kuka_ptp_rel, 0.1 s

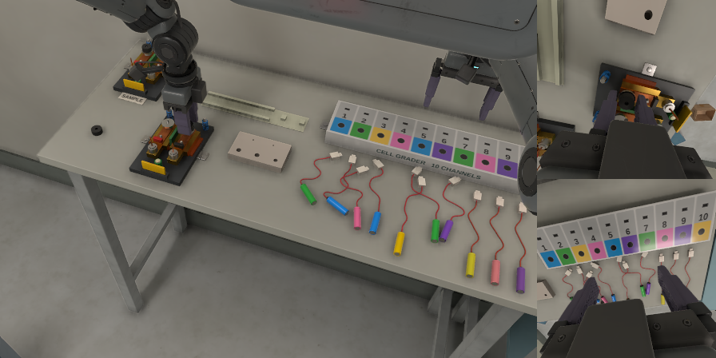R joints -9 2 -14 102 -4 -93 19, 367 -154 185, 0 0 -100, 0 -100 0, 94. L joints -2 53 -44 88 -42 -35 1, 254 370 61, 1 0 -100, -100 -8 -1, 31. Torso joints 751. Base. Camera -435 -39 819, 61 20 -77, 33 -94 2

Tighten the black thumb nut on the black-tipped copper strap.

L: PTP_REL {A1 -1.82, A2 -1.27, A3 3.17, A4 -0.06, A5 -0.59, A6 -1.13, A7 9.47}
